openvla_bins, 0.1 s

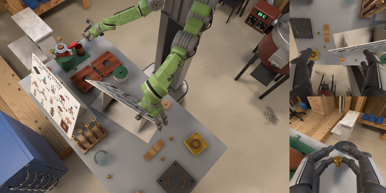R -406 -432 1448, -75 7 66, 28 -87 41, 17, tips 19 -17 146, 18 17 146, -18 18 147, -18 -18 147. L 28 82 930, -2 43 90, -70 -65 29, 126, tips 18 74 147, 18 -74 147, -18 -74 147, -18 74 147. Base. Camera 1188, 3 -43 -90

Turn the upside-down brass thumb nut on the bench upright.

129 128 128 132 116 134 36 128 128 128 128 128 128 128 128 128 128 128 128 128 128 128 128 128 128 255 128 128 128 128 128 128 128 128 128 128 128 128 128 128 128
